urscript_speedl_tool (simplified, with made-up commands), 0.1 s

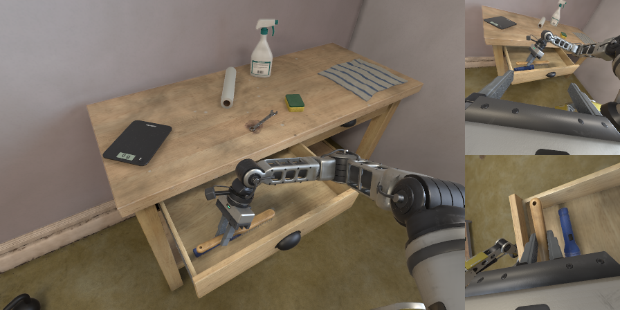R -24 665 349, -34 84 -41, -50 21 84, 20. L 34 412 17, 4 39 92, 100 -9 0, 110. Camera 1505, 1 70 72, 100 -1 0

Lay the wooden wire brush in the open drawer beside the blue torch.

right: speedl(in_tool([-0.069, 0.037, 0.129, 0.00, 0.00, 0.00]), a=5)
right: rq_move(255)
left: speedl(in_tool([0.000, 0.000, 0.000, 0.00, 0.00, 0.00]), a=5)
left: rq_move(0)
